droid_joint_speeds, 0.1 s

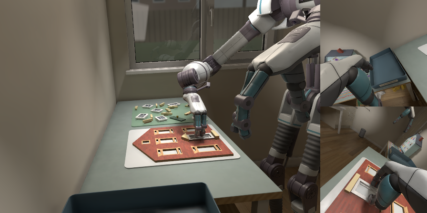R joints 41 38 -56 101 67 -59 -32, 554 -39 50, 0 0 -100, 23 97 0, 30, tips 22 34 152, 30 82 153, 6 85 153. L joints 32 58 -15 102 52 -73 19, 673 483 282, 0 0 -100, -100 0 0, 119, tips 21 13 152, 30 -130 154, 6 -130 154. Torso joints 569. Base. Camera 977 781 418, -28 -92 -26, -95 30 -5

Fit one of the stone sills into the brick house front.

[0.00, 0.00, 0.00, 0.00, 0.00, 0.00, 0.00, 0.73, -0.017, -0.099, 0.024, 0.000, 0.091, 0.020, -0.002, 0.048, 0.013, 0.00, 0.00, 0.00, 0.00, 0.00, 0.00, 0.00, 0.00, 0.000, 0.000, 0.000, 0.000, 0.000, 0.000, 0.000, 0.000, 0.000, 0.000, 0.000, 0.000, 0.00]
